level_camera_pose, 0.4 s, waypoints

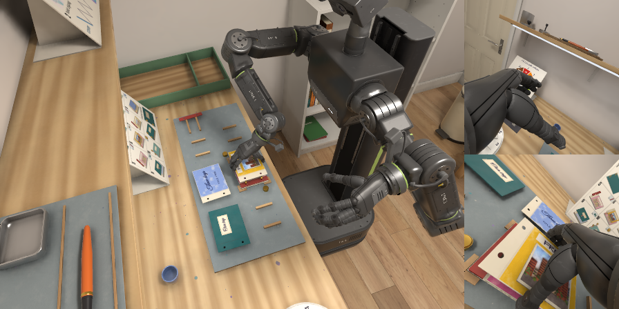R -7 902 703, -1 100 -1, -95 -1 -30, 81, tips 13 -18 99, 18 97 99, 3 97 101, -10 97 99, -23 88 85. L 142 536 337, -85 41 33, 39 8 92, 81, tips 13 10 103, 18 -89 104, 3 -90 105, -11 -90 102, -24 -88 86. Base. Camera 946, -6 76 64, 100 7 0
R498726426499600499405499470081t500500500i500500500m500500500r500500500l500500500 L536634334415541533539508592081t500500500i500500500m500500500r500500500l500500500 B500500500

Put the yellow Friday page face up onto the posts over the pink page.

R499727424499600500405499469081t499502501i500497501m500498501r500499501l499501499
